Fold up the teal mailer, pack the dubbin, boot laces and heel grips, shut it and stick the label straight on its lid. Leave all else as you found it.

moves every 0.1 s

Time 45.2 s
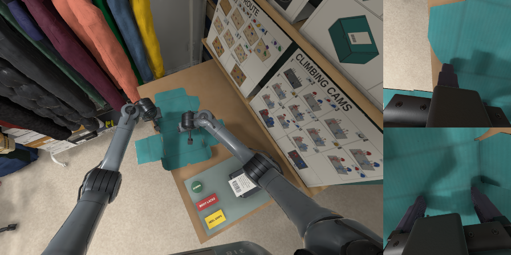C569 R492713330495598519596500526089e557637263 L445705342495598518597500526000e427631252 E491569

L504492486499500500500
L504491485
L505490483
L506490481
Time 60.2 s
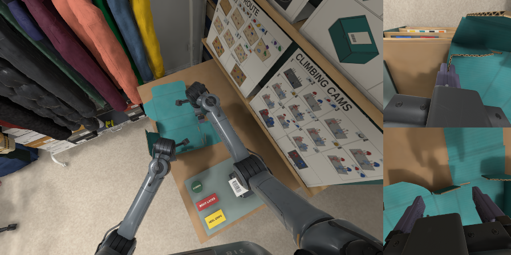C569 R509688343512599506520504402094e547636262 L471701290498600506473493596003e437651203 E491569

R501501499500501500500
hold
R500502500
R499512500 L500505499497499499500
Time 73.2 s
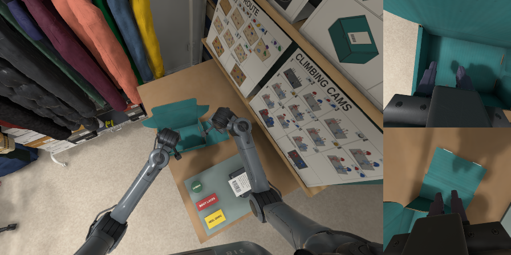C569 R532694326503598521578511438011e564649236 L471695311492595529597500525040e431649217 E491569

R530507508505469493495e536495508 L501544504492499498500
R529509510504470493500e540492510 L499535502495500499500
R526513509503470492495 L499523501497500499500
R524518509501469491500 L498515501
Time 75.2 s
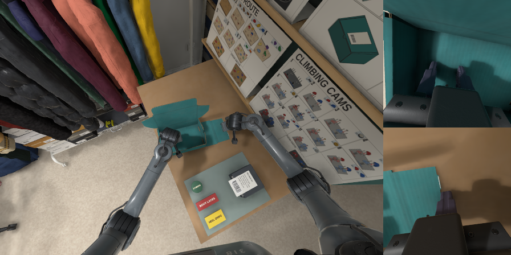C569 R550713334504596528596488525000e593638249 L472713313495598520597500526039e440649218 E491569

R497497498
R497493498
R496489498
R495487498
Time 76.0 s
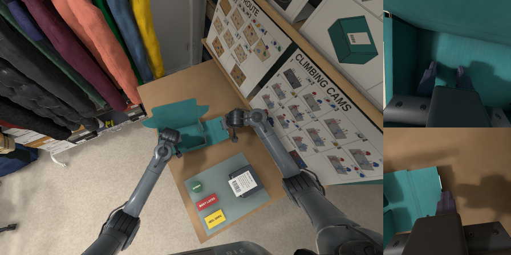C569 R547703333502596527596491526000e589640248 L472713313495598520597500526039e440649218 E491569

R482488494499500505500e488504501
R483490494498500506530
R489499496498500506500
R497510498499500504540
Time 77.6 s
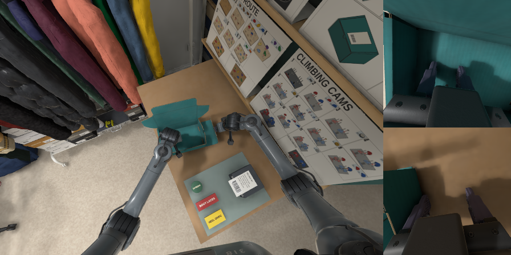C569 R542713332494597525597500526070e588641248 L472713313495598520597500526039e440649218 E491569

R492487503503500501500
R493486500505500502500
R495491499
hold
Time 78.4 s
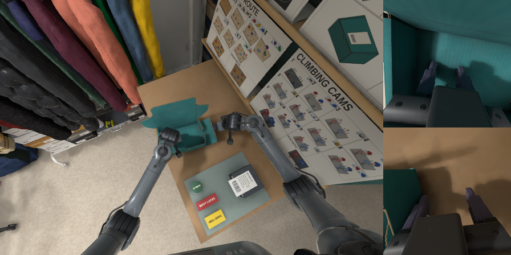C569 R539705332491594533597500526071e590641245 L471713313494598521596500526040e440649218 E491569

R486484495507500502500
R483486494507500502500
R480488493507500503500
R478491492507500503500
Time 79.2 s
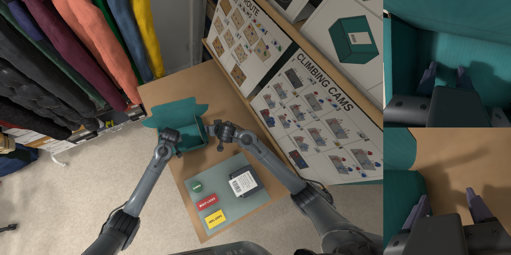C569 R527696328487586549599505516072e596641239 L471713313494598521597500526040e440649218 E491569

R501492487496523513500
R497492483496526515500e491510475
R493495481496526515500e492508477
R489497483496523513500
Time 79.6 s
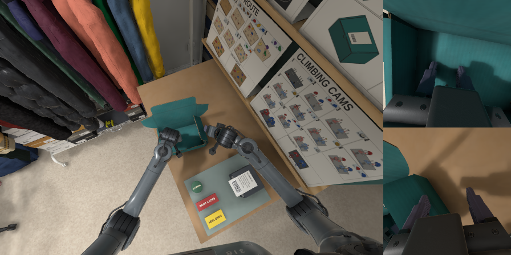C569 R525693321487587548594527478072e592645228 L471713313494598521597500526040e440649218 E491569

R485501488498514508500
R484503493499506503494
R484504497
R482504499500498500480
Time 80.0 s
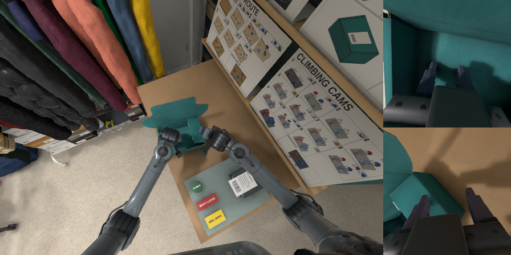C569 R518694319487587548590531469072e590646228 L471713313494598521596500526040e440649218 E491569

R479502501501492496500
R479502502502486492481
R484505505502479491500
R490510508503474491500
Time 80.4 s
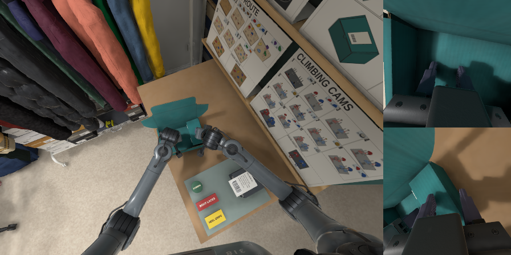C569 R510695321484586548597522493047e588645236 L471713313494598521597500526040e440649218 E491569

R495516509503473492500e504493518
R498519510503475493488
R499519510503482495500
R500518509502491498491
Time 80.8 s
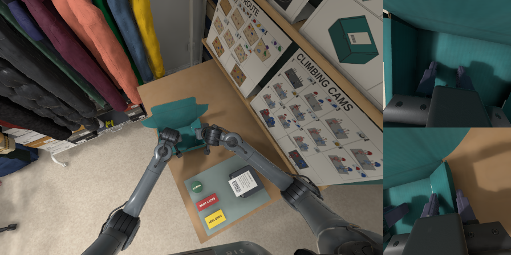C569 R509701325478586546597513523036e589642243 L471713313494598521597500526040e440649218 E491569

R502517508500496499500
R503513508500499499494
R503510506501500498500
R505509505502501496493
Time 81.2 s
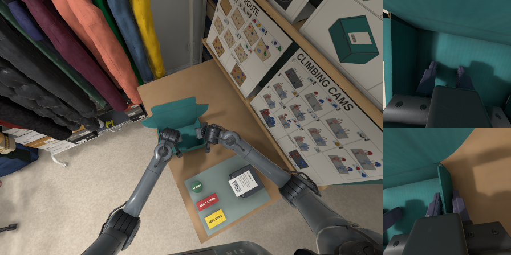C569 R509707328477586546596511527020e588642246 L471713313495598521597500526040e440649218 E491569

R507506504503501492500
R508505504504501490491
R508504503503501493491
R506503503501501497492
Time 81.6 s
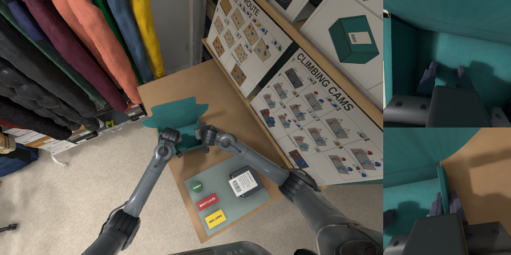C569 R510708329485586549596501527014e588641248 L472713313495598521597500526040e440649219 E491569

R506503502501501498493
R506503502501501499493
hold
hold
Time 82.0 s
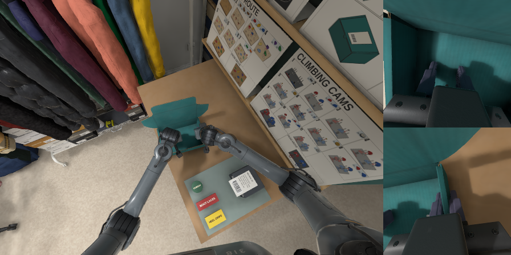C569 R510708329486586549596501526013e588641249 L471713313495598521597500526040e440649218 E491569

hold
hold
hold
hold
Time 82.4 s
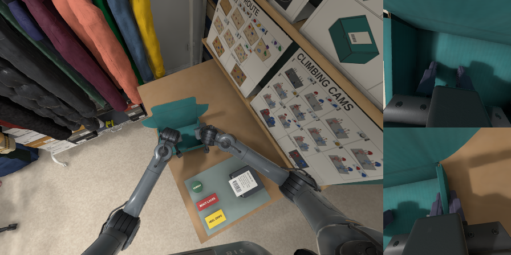C569 R510708329486586550596501527013e588641249 L471713313495598521597500526040e440649218 E491569

R505507502500501499504
R505512502
R505516502
R505519501
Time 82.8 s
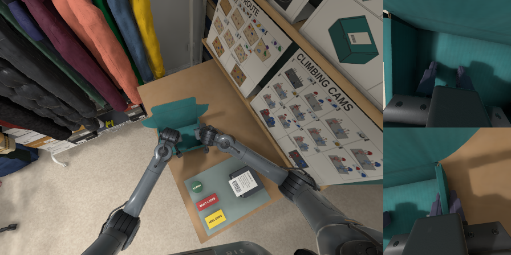C569 R510710329486585550596500527013e588641249 L471713313494598521597500526040e440649218 E491569

R505519500
R505518500
R505517500
hold
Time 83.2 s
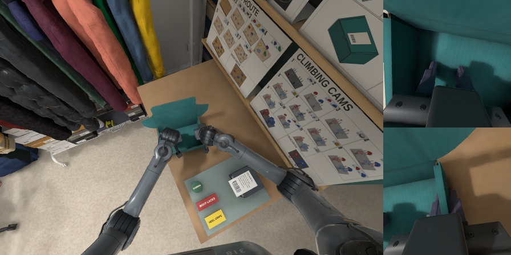C569 R510711329486586549596500526014e586641249 L471713313494598521597500526040e440649218 E491569

R505514500501500500504
hold
hold
hold
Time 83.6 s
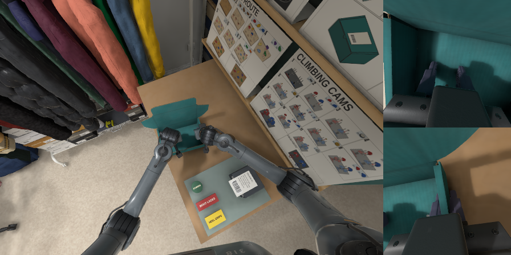C569 R510711329486586548596501527013e586641249 L471713313495598521597500526040e440649218 E491569

hold
hold
hold
R505515500501501500526
hold
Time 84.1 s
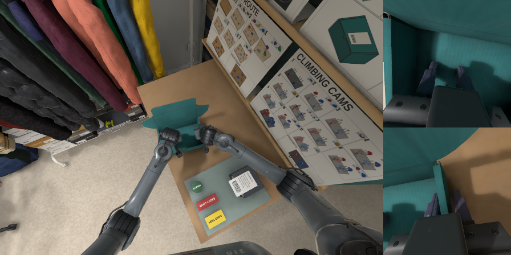C569 R510712329487587548596500526034e586641249 L471713313494598521597500526040e440649218 E491569

R504515500
hold
hold
R504514500
R505508496
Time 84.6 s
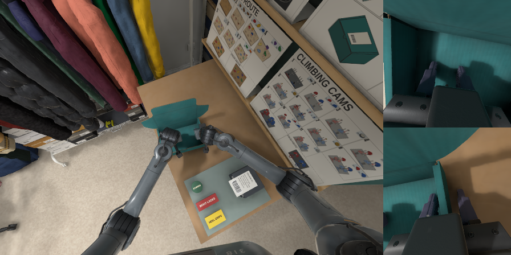C569 R510712329487587547597500526039e586641249 L471713313494598521597500526040e440649218 E491569

R506500492
R508486483
R507472477 L499508496
R507460477e523495487 L500501495
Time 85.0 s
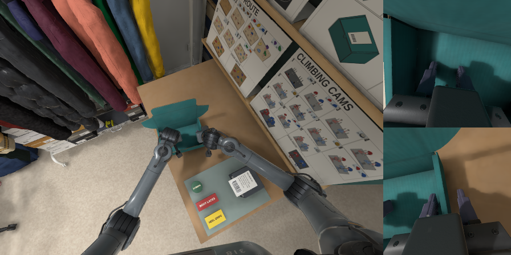C569 R513703322487586549597500526039e591641245 L471713313494598521597500526040e440649218 E491569

R507458476501500500505e518497486 L501489495502501501500
R509458478500502496500e506503482 L502468497504500501500
R510459483499504494520e488512476 L501454498505500501500
R511466492496502496500e465522463 L498459496505500501500
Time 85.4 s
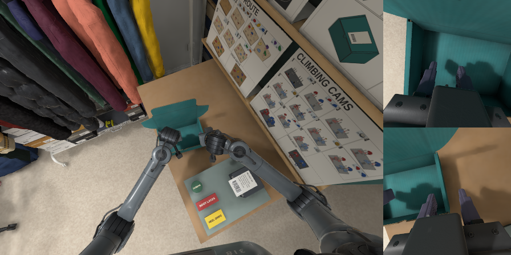C569 R517684314492587548597496523052e594643236 L472698311493596526597500526040e435649217 E491569

R515476499492499499500e441526453 L494470494504500501500
R517481502491499501500e424520455 L492475494503500501500
R517485501491499501500e426510468 L490475494503500501505
R512492499494499500500e454503485 L477476488503500502500
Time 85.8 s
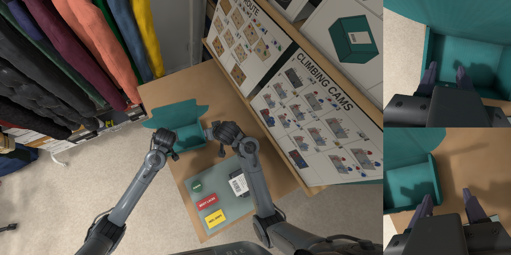C569 R523677314489592537597501526059e563652218 L468686308492595531597500526040e428649215 E491569

Re487500497 L462477481504500502507
L455478477504500501500
L454478476504500501503
L454479477504500501500
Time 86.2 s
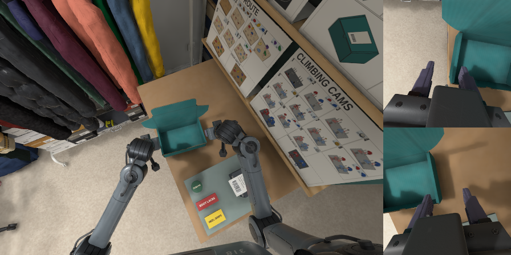C569 R524677314490593536597500526059e560652217 L448676298490592537597500525050e418649200 E491569

L457481479503500501500
L474489487502499501500
L491497496
hold
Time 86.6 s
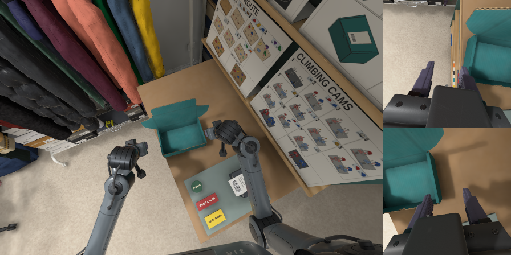C569 R524677314490593536597500526059e560652217 L439672293490591540597500526050e418648189 E491569

hold
hold
hold
L500500501
R499501501 L500500503
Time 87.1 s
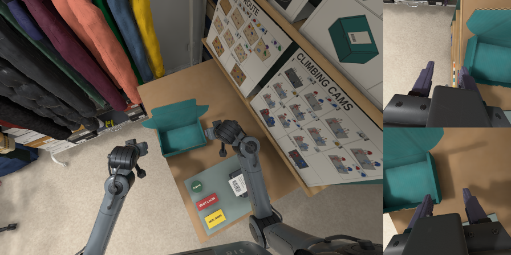C569 R524677314490593536597500526059e560652217 L438672294489591539597500526050e418648190 E491569

hold
hold
hold
B497500501
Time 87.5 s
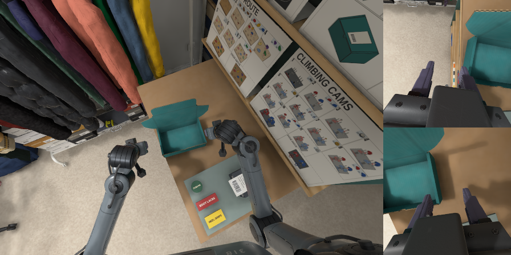C569 R524677314490593536597500526059e560652218 L439672294489591539596500526050e418648190 E491569

B486499506
B471497512
B458496517
B451496520
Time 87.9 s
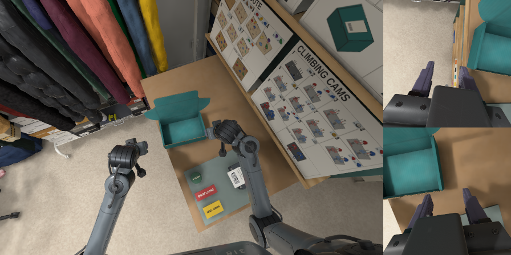C569 R523677314490593536597500526059e560652218 L439672294489591539596500526050e418648190 E491569

L500500499 B451496520
B460497517
B475498511
hold
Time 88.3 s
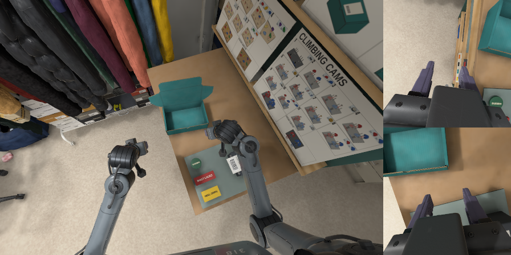C569 R524677314490593536597500526059e560652218 L439672294489591539597500526050e418648191 E491569

hold
R500499502
hold
hold
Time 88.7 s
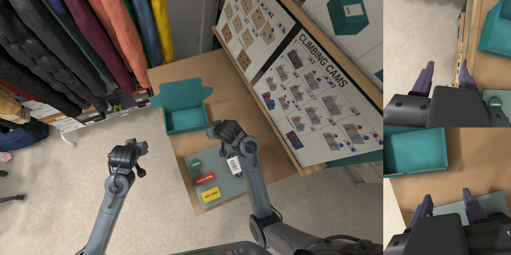C569 R524677314490593536597500526059e560652217 L439672294489591539596500526050e418648190 E491569

hold
R490504483497514501506
R481508465494529501512
R479511458494534501500
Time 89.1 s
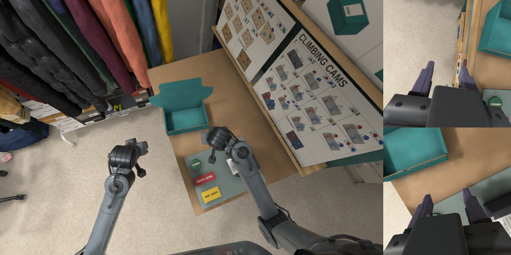C569 R518679304499595532600502499059e568651218 L439672294489591539596500526050e418648190 E491569

R478512459494534502517
R478518458493534502500
R477524457493534502509
R478535459494532502500
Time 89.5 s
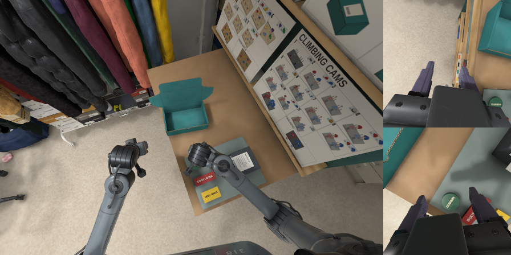C569 R508688286510597521586502449082e574651222 L439672294489591539596500526050e418648190 E491569

R480541464494528501500
R488528479496517501500
R495509493
hold
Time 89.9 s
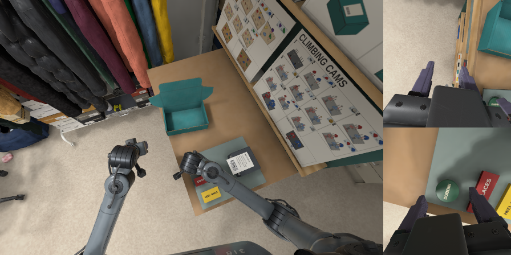C569 R504698279513598514573500432082e573651223 L439672294489591539596500526050e418648190 E491569

R501500500
R500500500500500500500
hold
R500508501
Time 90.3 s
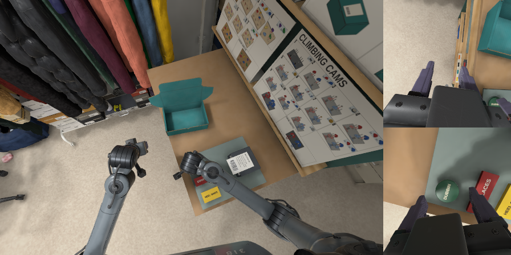C569 R504698279513598514573500432082e573651223 L439672294489591539596500526050e418648190 E491569

R500521501
R500528501
R500527500
R500519500
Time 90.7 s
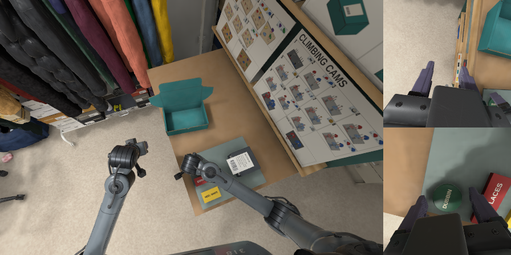C569 R504710279513598514573500432082e574650225 L439672294489591539596500526050e418648190 E491569

R500508500
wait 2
R500500500500500500460
R500500500500500500460
R500500500500500500460
hold
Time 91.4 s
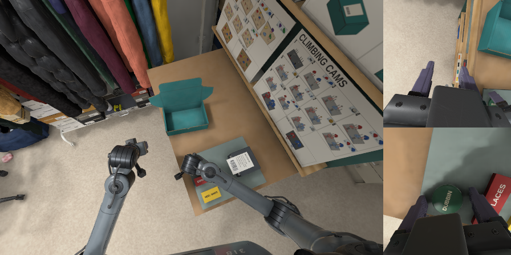C569 R504710279513598514573500432082e575650226 L439672294489591539596500526050e418648190 E491569

hold
R500500500500500500460
R500500500500500500460
R500500500500500500490
R500500500500500500490
R500500500500500500490
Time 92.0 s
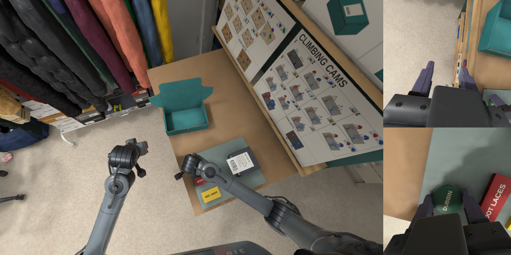C569 R504710279513598514573500432056e575650226 L439672294489591539596500526050e418648190 E491569

R500497500
R500491500
R500482500
R500473500
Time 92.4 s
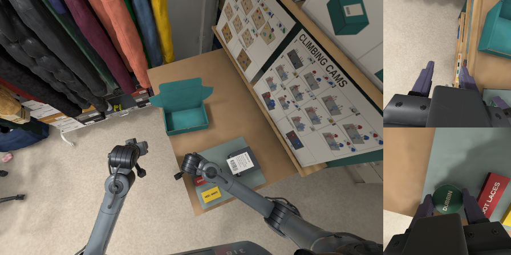C569 R504706279513598514574500432056e574650225 L439672294489591539596500526050e418648190 E491569

R500475500e494502493
R500487500e495501495
hold
hold
hold
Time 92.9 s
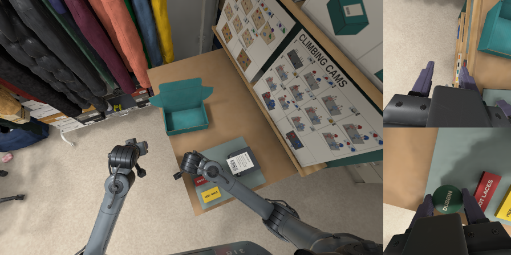C569 R504700279513598514573500432056e573651223 L439672294489591539596500526050e418648190 E491569

hold
hold
R499499501
hold
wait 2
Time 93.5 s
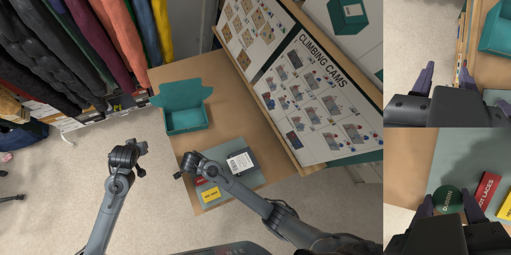C569 R504700279513598514573500432056e573651223 L439672294489591539596500526050e418648190 E491569

R493480515500493500500
R485461531500485500500
R479459543500481500500
R478469546500479500500
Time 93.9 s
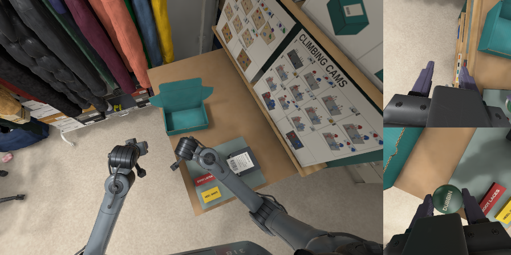C569 R497686293509598516587500451056e562651227 L439672294489591539596500526050e418648190 E491569

R476481551500477500500
R474491554500475500500
R473497556501474500500
R472501556501474501500
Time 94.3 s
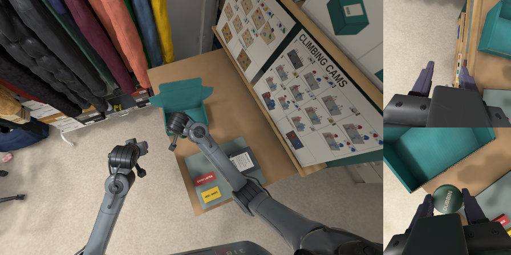C569 R486682317503598518599499487056e547646242 L439672294489591539596500526050e418648190 E491569

R473506555501474501500
R475514550501476501500
R482532536500483500500
R490548521500490500500
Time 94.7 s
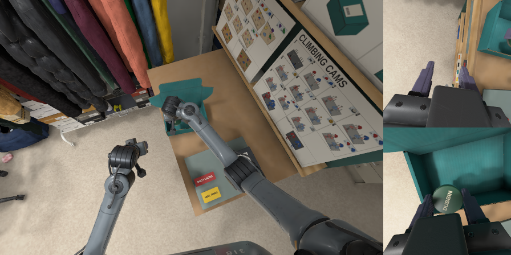C569 R476692336498598518598499517056e539635260 L439672294489591540596500526050e418648190 E491569

R497552508501496501500
R501547502501499501500
R502536500
R502523501501500500510
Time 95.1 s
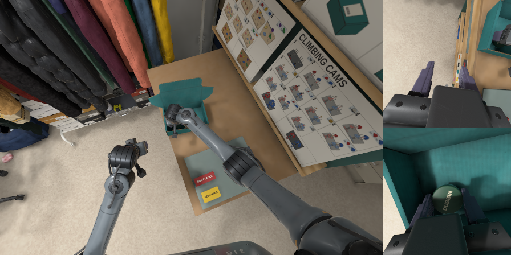C569 R476709337496598518598500520056e538631265 L439672294489591539596500526050e418648190 E491569

R501511500501501500507
R501504500500501500500
hold
hold
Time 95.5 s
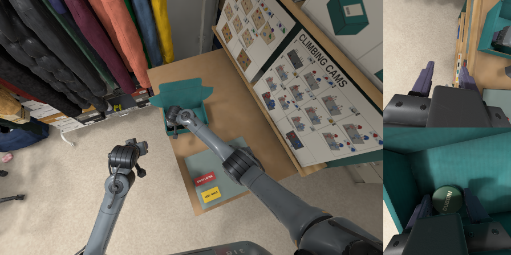C569 R476712337497598519598500520063e538631265 L439672294489591539596500526050e418648190 E491569

hold
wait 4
R500491500
R500480500
R500464500e507505497
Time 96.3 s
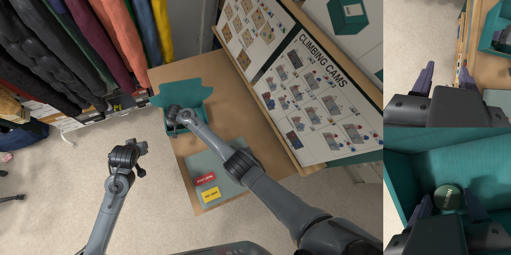C569 R476707337496598519598500519063e539632265 L439672294489591539596500526050e418648190 E491569

R500452498500501500505e505506494
R505448489500506500500
R512455476499512500512
R521472460499521500500
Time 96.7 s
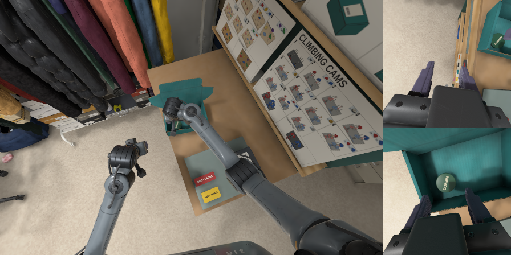C569 R479687332498598519599500510075e541637257 L439672294489591539597500526050e418648190 E491569

R527487450500528499500
R530497443500530499500
R530501442499531500497
R529503442499531500500
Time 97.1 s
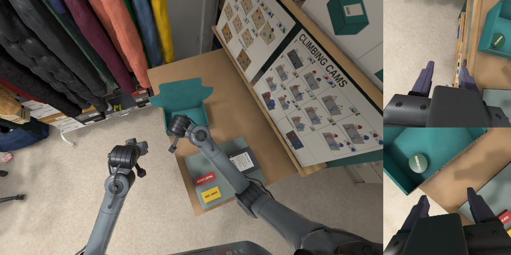C569 R491683309506598518595501467075e551648238 L439672294489591539597500526050e418648190 E491569

R529504442499531499500e532511465
R529504442499531499500e533507467
R529505442500531500500e536504468
R528510443500530500494e539500471
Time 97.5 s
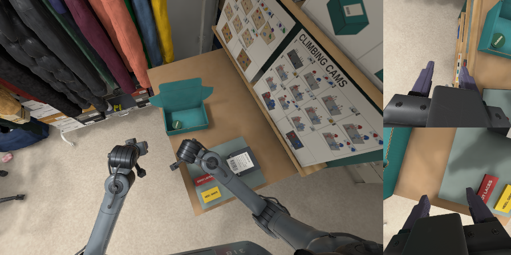C569 R504684284513598514570501428072e567651224 L439672294489591539597500526050e418648190 E491569

R527517444499529500492
R524529450499526500500
R521536458499522500500
R513525476499513499500
